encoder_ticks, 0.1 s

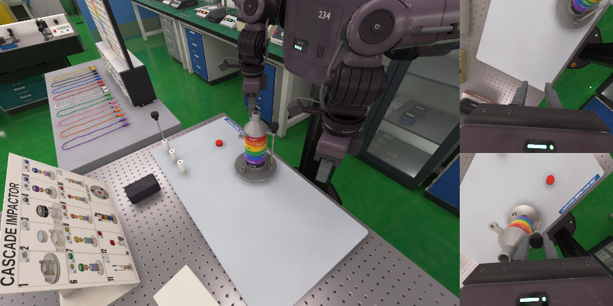R joints 128 18 -113 127 -61 22 59, 337 -31 236, 2 1 -100, -67 -75 -2, 27. L joints 144 63 -136 124 -82 20 77, 390 299 263, 0 0 -100, -91 -41 0, 35. Torso joints 762. Base. Camera 728 465 652, -36 -62 -70, -82 56 -7
3500,2256,767,3487,1356,2294,2717,27,3687,2768,505,3458,1117,2279,2927,35,762,0,0,2048

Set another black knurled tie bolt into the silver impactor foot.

3467,2265,796,3492,1318,2275,3035,0,3688,2769,505,3459,1116,2279,2927,35,762,0,0,2048
